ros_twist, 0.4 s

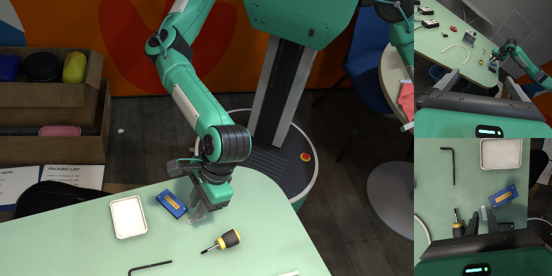R 749 15 53, 20 -14 -97, -61 -79 -1, 20. L 541 393 259, 65 -66 -38, -54 -75 37, 110. Camera 1179 172 828, -61 -22 -76, -43 90 9

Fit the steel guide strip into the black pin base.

right_twist: {linear: {x: -0.002, y: 0.001, z: -0.012}, angular: {x: 0.00, y: 0.00, z: 0.00}}
right_gripper: {position: 0.020}
left_twist: {linear: {x: 0.000, y: 0.000, z: 0.000}, angular: {x: 0.00, y: 0.00, z: 0.00}}
left_gripper: {position: 0.110}
